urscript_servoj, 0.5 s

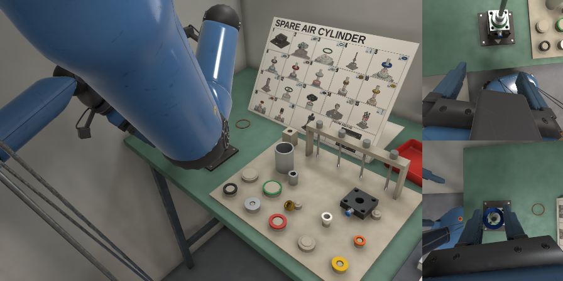R joints -31 22 81 25 -87 123, 495 147 1001, -1 50 -87, 100 2 0, 38. L joints 10 -30 126 17 -71 -35, 353 203 955, 46 -19 -86, -39 -92 0, 94. Torso joints 819. Base. Camera -8 -416 1431, 53 58 -61, 64 -75 -15
servoj([-0.5456, 0.3796, 1.4157, 0.4416, -1.5173, 2.1393]) # right
rq_move(152) # right
servoj([0.1810, -0.5176, 2.1993, 0.2943, -1.2419, -0.6108]) # left
rq_move(0) # left
set_torso([0.819])
set_base([0.000, 0.000, 0.0000])

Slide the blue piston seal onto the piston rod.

servoj([-0.5396, 0.3708, 1.3037, 0.4547, -1.4085, 2.0895]) # right
rq_move(173) # right
set_base([0.000, 0.000, -0.0001])
